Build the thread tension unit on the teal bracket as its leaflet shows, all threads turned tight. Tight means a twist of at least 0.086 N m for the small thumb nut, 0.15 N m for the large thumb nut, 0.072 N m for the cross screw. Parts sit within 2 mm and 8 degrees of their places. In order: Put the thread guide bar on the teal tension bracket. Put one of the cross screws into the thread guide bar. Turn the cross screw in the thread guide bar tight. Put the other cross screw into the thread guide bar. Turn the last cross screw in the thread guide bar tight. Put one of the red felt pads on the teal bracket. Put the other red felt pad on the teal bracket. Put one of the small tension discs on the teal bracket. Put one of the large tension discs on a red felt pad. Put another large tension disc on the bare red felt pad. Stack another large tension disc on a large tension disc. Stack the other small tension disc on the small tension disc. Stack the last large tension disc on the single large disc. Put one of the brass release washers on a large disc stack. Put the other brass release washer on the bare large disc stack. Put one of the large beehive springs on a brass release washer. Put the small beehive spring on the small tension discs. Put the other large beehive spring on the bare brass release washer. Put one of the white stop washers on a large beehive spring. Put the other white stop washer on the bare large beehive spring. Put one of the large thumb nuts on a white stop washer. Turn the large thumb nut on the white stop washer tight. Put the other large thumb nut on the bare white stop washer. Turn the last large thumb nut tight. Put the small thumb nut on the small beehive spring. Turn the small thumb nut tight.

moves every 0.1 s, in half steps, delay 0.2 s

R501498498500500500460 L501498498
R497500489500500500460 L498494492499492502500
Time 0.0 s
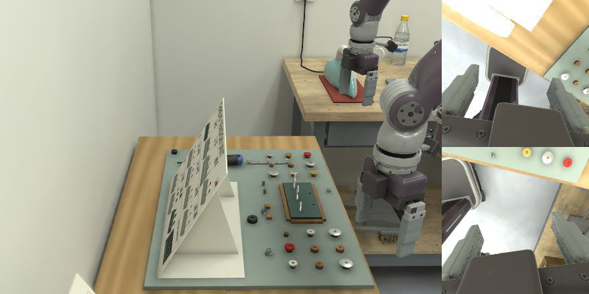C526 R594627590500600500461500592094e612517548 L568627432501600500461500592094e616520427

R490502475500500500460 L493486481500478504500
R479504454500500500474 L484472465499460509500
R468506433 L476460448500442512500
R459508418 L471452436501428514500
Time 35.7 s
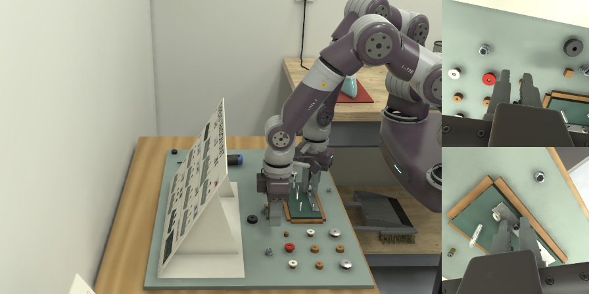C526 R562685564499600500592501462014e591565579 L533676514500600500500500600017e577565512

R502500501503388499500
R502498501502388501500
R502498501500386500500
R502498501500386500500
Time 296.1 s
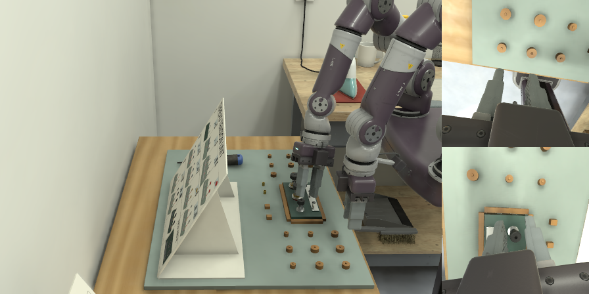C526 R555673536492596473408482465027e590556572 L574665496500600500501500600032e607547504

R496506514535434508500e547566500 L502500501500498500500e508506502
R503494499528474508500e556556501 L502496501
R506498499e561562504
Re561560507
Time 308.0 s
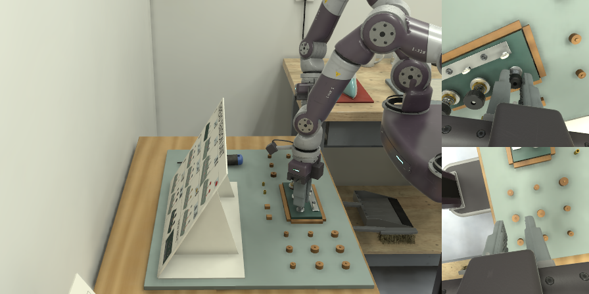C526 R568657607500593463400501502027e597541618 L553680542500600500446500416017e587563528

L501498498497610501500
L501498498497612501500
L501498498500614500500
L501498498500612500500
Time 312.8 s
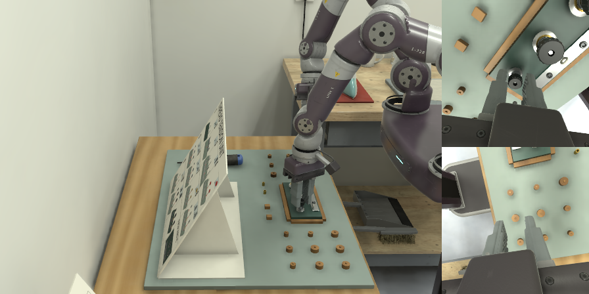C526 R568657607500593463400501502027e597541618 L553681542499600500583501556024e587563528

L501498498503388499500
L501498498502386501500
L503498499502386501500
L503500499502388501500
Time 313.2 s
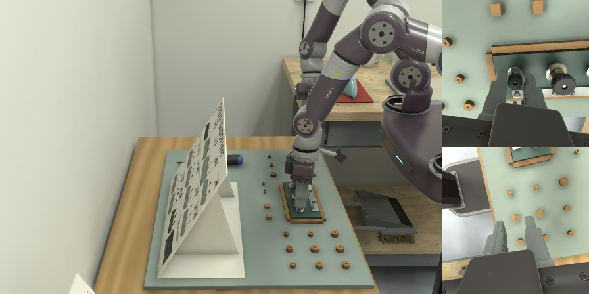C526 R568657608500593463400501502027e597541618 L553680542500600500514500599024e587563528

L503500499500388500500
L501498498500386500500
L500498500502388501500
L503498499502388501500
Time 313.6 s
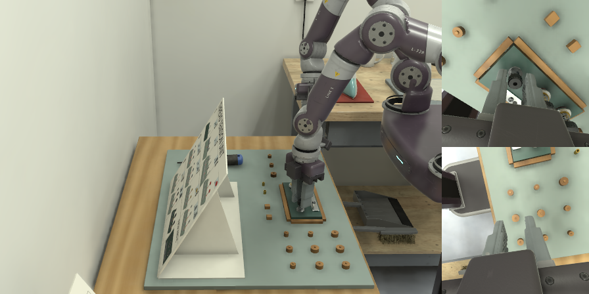C526 R568657607500593463400501502027e597541618 L553680542500600500436500576024e587563528

L503498499502388501500
L503498499502388501500
L501500498502386501500
L501500498502388501500
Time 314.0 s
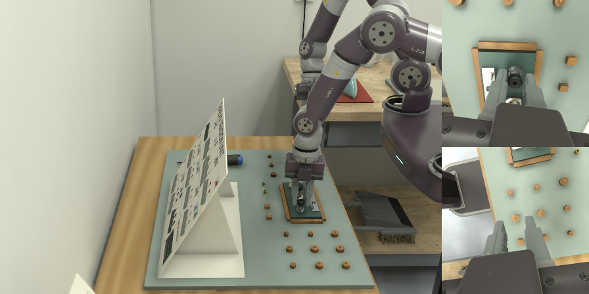C526 R568657607500593463400501502027e597541618 L553680542500600500400500503024e587563528

L501498498502388501500
L503498499500396500500
L503498499500434500500
L503498499500476500500
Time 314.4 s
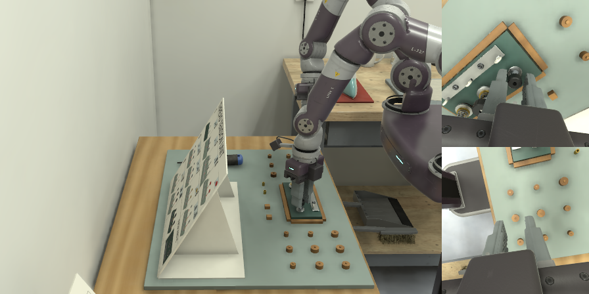C526 R568657607500593463400501502027e597541618 L553680542500600500430500428024e587563528

hold
L501498498500500500485
hold
hold
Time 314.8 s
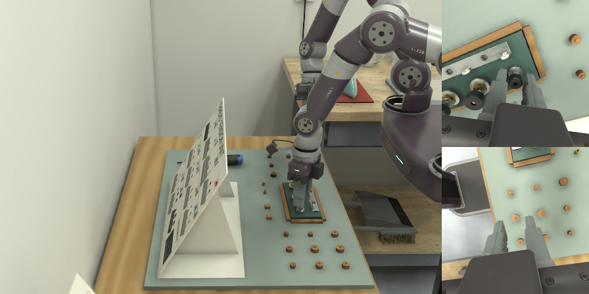C526 R568657607500593463400501502027e597541618 L553680542500600500446500416017e587563528

hold
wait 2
L501500498500548500500
L501500498500594500500
L501500498500612500500
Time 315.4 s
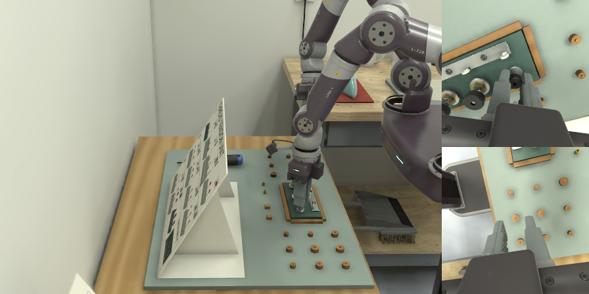C526 R568657607500593463400501502027e597541618 L553680542500600500443500418017e587563528

L501500498500612500500
L501500498499612502500
L501500498499612502500
L501500498499614502500
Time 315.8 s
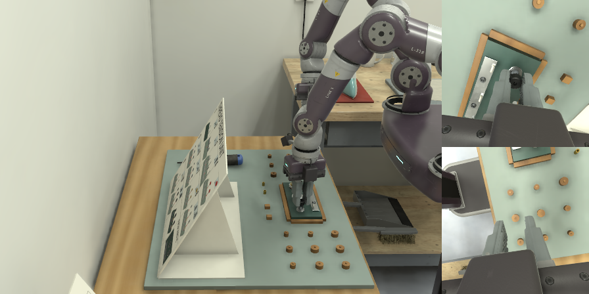C526 R568657608500593463400501502027e597541618 L553680542500600500401500486017e587563528

L501500498498612499500
L501500498498612499500
L501500498500614500500e506504499
Re494498501 L501500498499614502500
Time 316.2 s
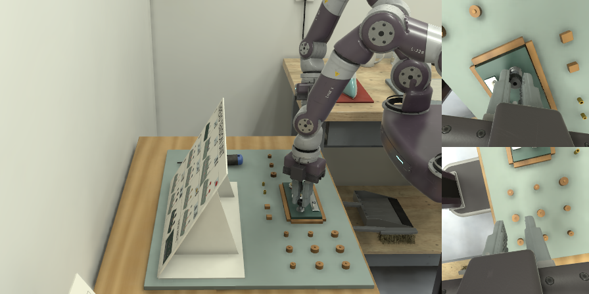C526 R568657608500593463400501502027e597541618 L553680542500600500423500564017e587563528

L501500498499612502500e503502499
Re492496502 L501500498498612499500
L501500498498614499500
L501500498497612501500
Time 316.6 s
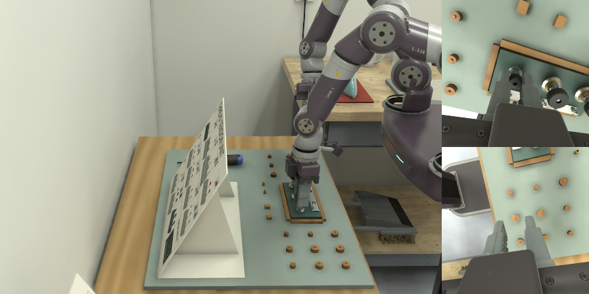C526 R569657607500593463400501502027e597541618 L553680542500600500496500600017e587563528

L501500498499612502500
L501500498500614500500e506504499
L501500498500612500500
L501498498499612502500
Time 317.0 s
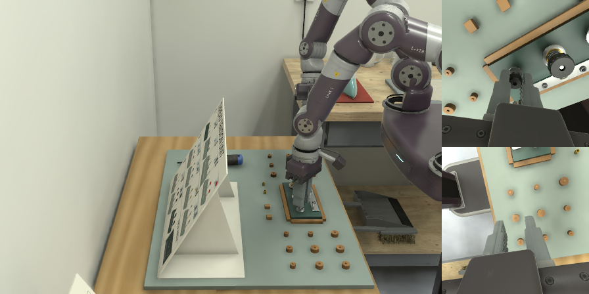C526 R568657608500593463400501502027e597541618 L553681542500600500572500570017e586563528

L501498498499612502500
L501498498499614502500
L501500498499614502500
L501498498499612502500
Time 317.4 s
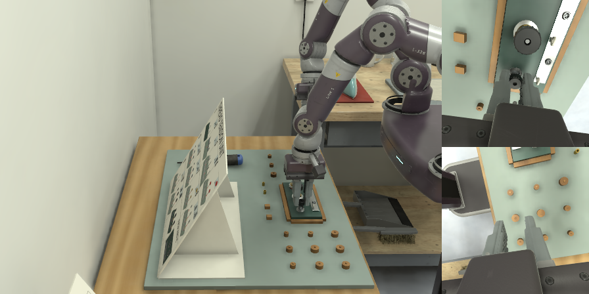C526 R568657608500593463400501502027e598541618 L553681542500600501600500493017e587564528

L501498498499612502500
L501498498499614502500
L501498498499614502500
L501498498499612502500
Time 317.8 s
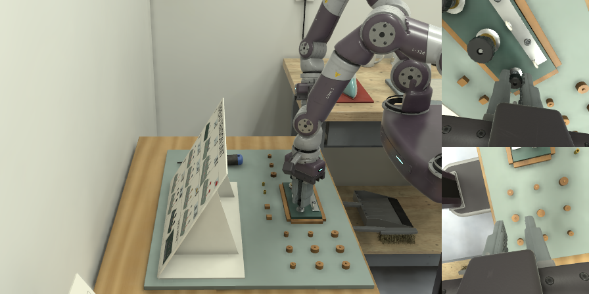C526 R568657608500593463400501502027e597541618 L553681542500600500562500421017e587564528

L501498498499604502510
L501498498499566502507
L503500499500526500500
L503500499
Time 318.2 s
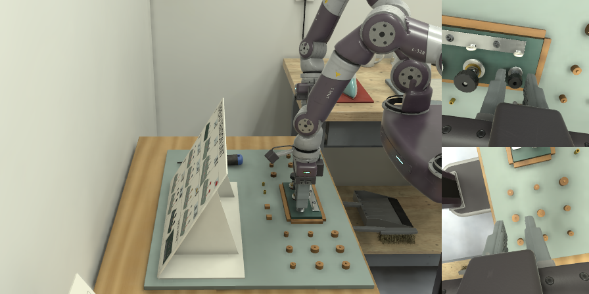C526 R568657607500593463400501502027e598541618 L553681542500600500489500401026e587564528

hold
hold
L501498498500452500500
L501498498500406500500
L503498499500388500500
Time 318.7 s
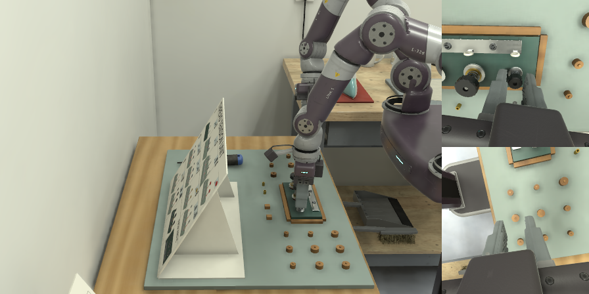C526 R568657607500593463400501502027e598541618 L553681542500600500484500401024e587564528

L503500499500386500500
L503500499502388501500
L501498498502388501500
L501498498500388500500
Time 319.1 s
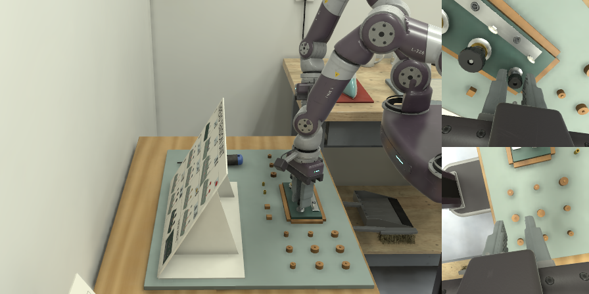C526 R568657607500593463400501502027e598541618 L553681542500600500556500417024e587564528

L501498498501386498500
L503498499503388499500
L503498499502388501500
L503500499500386500500
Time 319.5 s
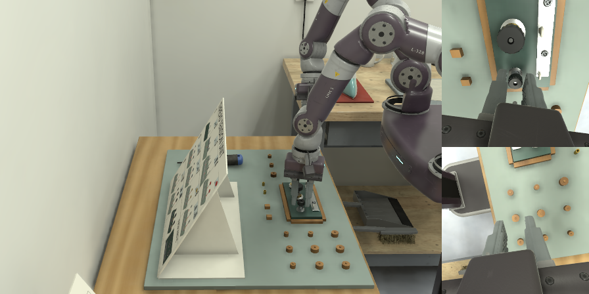C526 R568657607500593463400501502027e598541618 L553681542500600500599500486024e587564528

L501500498500386500500
L501498498500388500500
L503498499502388501500
L503498499502388501500
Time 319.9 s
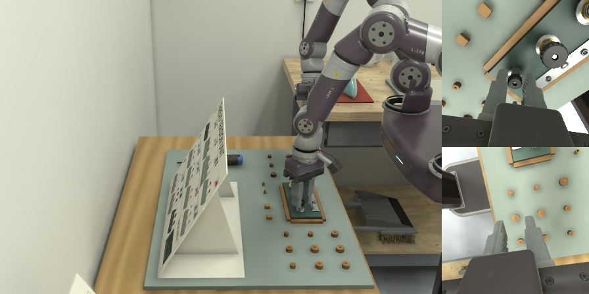C526 R569657607500593463400501502027e598541618 L553681542500600500576500565024e587564528

L503498499503388499500
L501498498503388499500
L501500498502386501500
L501500498500388500500
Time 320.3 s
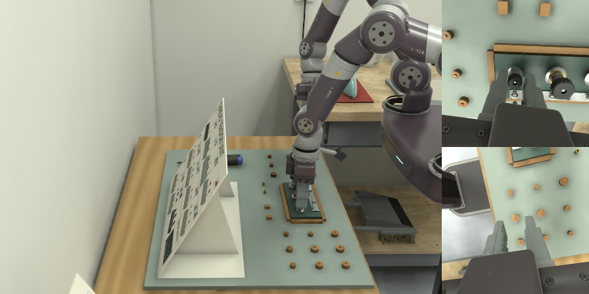C526 R568657607500593463400501502027e598541618 L553681542500600500504500600024e587563528

L503498499500388500500
L503498499502388501500
L503498499502388501500
L501498498502388501500
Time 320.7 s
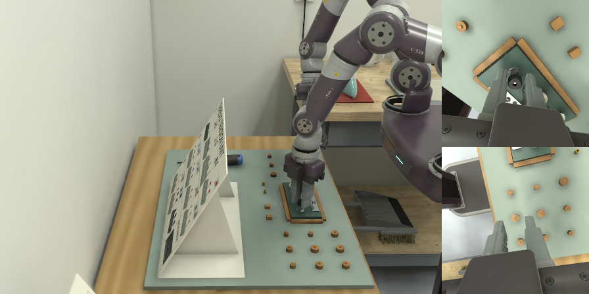C526 R568657607500593463400501502027e598541618 L553681542500600499428500569024e587564529

L500498500502386501500
L501500498502386501500
L503500499502388501500
L503498499500388500500
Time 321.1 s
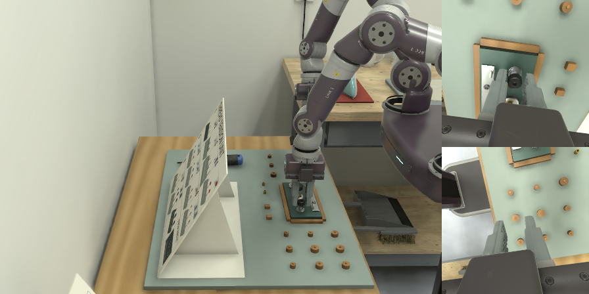C526 R568657607500593463400501502027e598541618 L553681542500600500400500493024e587563528

L503498499500394500500
L501498498502434501500
L501498498502476501500
hold
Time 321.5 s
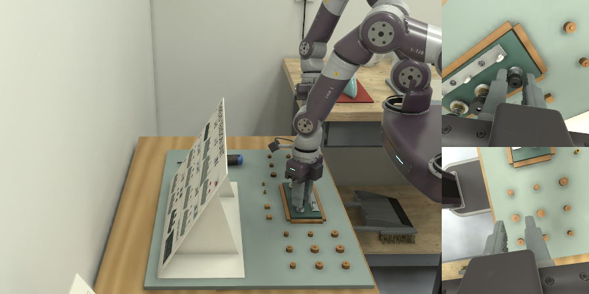C526 R568657608500593463400501502027e598541618 L553681542500600500442500418024e587563528

L503498499500500500485
hold
hold
hold
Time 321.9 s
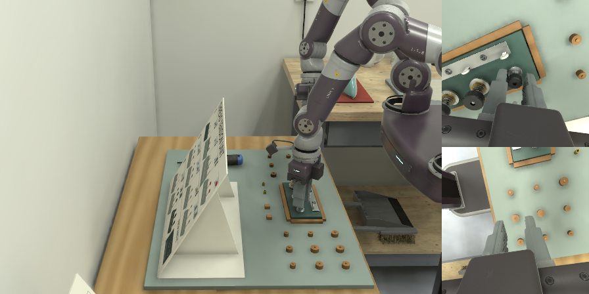C526 R568657607500593463400501502027e598541618 L553681542500600500446500416017e587563528

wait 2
L501500498500546500500
L501500498498594499500
L501500498497612501500
L501500498499614502500
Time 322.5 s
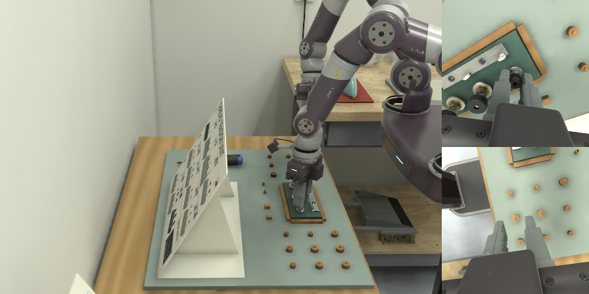C526 R569657607500593463400501502027e598541618 L553681542500600500428500430017e587563528

L501500498500612500500
L501500498500612500500
L501500498498614499500
L501500498498614499500e506504499
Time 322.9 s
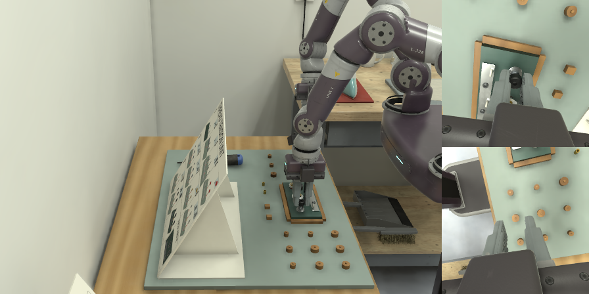C526 R569657607500593463400501502027e597541618 L553681542500600500400500506017e587563528

Re493496503 L501500498500614500500
L501500498500614500500e503502499
Re491496504 L501500498499612502500
L501500498499612502500
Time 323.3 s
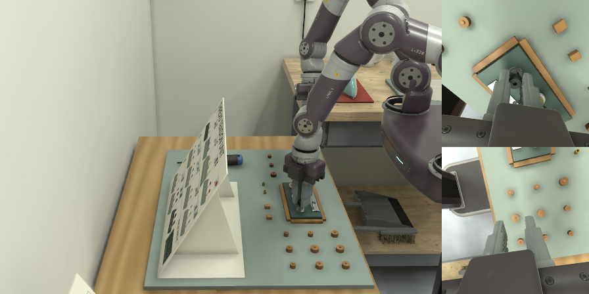C526 R569657607500593463400501502027e598542618 L553681542500600500438500579017e587564528

L501500498498612499500
L501500498498614499500
L501500498499612502500
L501498498499614502500e507504500
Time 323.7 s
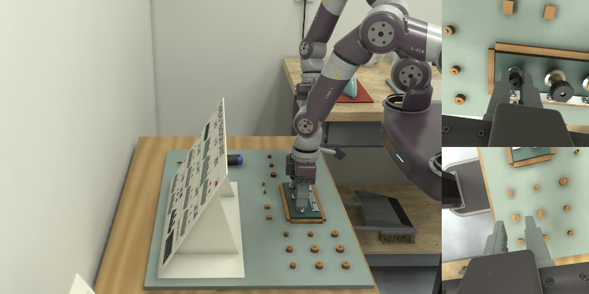C526 R568657608500593463400501502027e596541618 L553681542500600500517500599017e586563528

L501498498499614502500
L501500498497612501500
L501498498497612501500
L501498498499614502500
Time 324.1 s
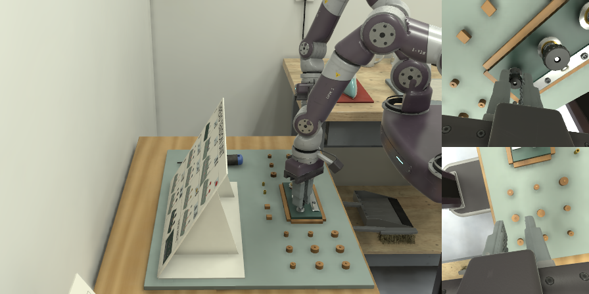C526 R568657608500593463400501502027e597542618 L553681542500600501585500553017e587564528

L501498498500612500500
L501498498500612500500
L501498498499614502500
L501498498499614502500
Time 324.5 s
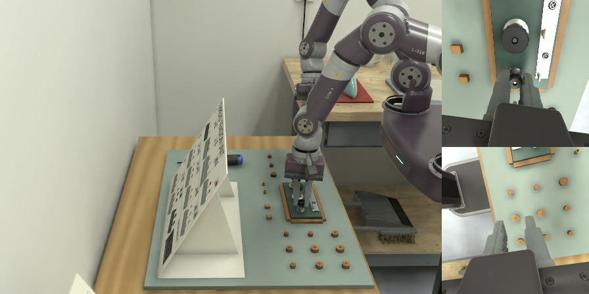C526 R568657608500593463400501502027e597541618 L553681542500600500596500473017e587564528

L501498498499612502500
L501500498499612502500
L501498498499612502500
L501498498498604499510
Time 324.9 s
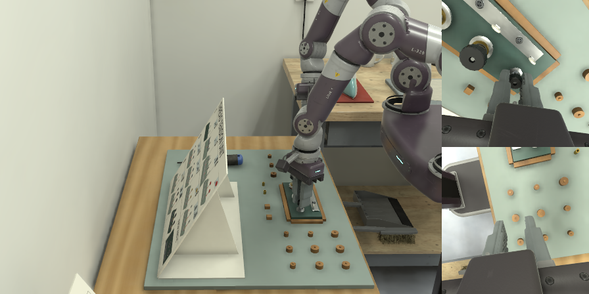C526 R568657607500593463400501502027e597541618 L553681542500600500544500410017e587564528

L501498498498566499507
L501498498500526500500
L503500499
hold
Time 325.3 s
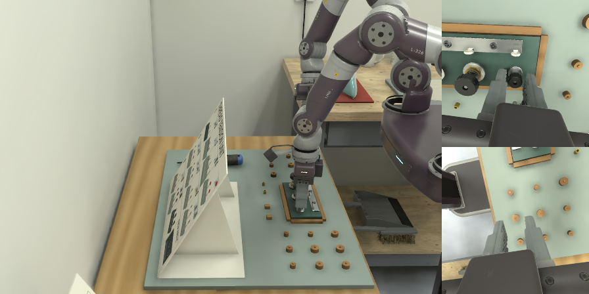C526 R568657608500593463400501502027e597541618 L553681542500600500484500401024e587564528

hold
hold
L503498499500452500500
L503498499502406501500
L501498498502388501500
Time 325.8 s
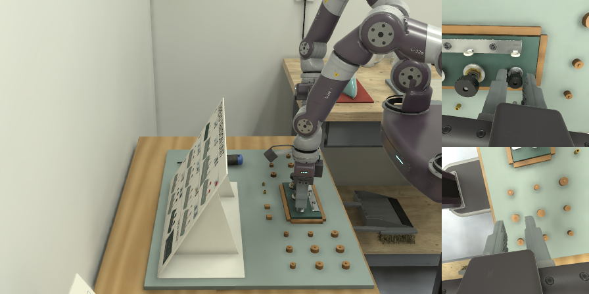C526 R568657607500593463400501502027e597541618 L553681542500600500488500401024e586564528

L501498498500386500500
L501500498500388500500
L503500499500388500500
L503498499500388500500
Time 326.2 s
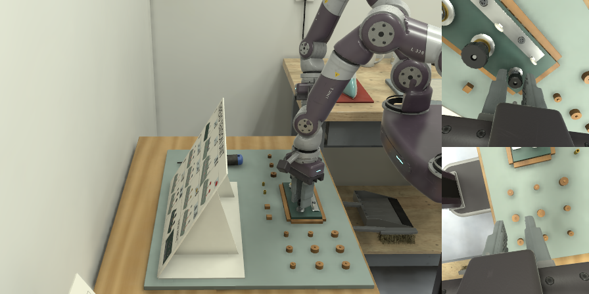C526 R568657607500593463400501502027e597541618 L553681542500600500565500424024e587564528

L503498499502388501500
L501498498502388501500
L501498498501386498500
L501498498501386498500
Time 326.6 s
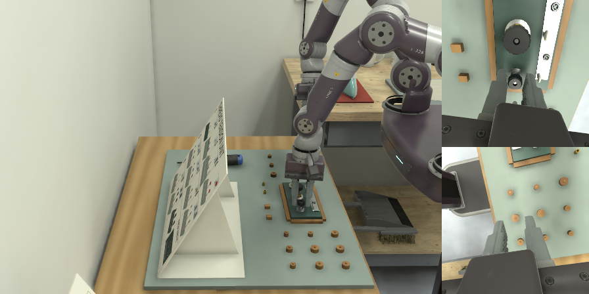C526 R568657608500593463400501502027e597541618 L553681542499600500600501496024e587563529

L503500499502388501500
L503500499502388501500
L503498499500388500500
L501498498500386500500
